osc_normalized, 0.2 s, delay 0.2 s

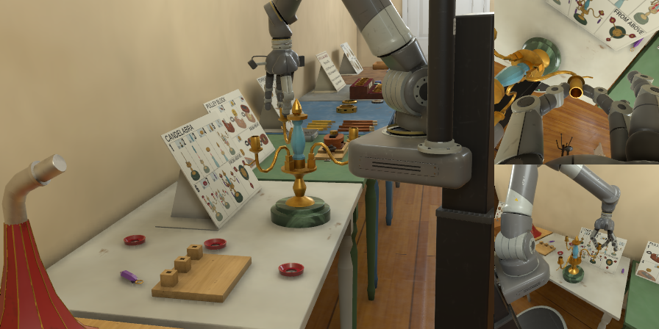R 500 -108 1094, 1 -1 -100, 71 -70 2, 16, tips 0 -22 175, 30 95 176, 0 18 177, -30 95 176. Base. Camera -502 1434 1374, 58 -78 -24, -81 -59 -5

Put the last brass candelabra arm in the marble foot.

[0.000, 0.000, -0.020, 0.000, 0.000, 0.000, 0.98, 0.000, 0.000, 0.000, 0.000, 0.000, 0.000, 0.000, 0.000, 0.000, 0.000, 0.000, 0.000, 0.000, 0.000, 0.000]
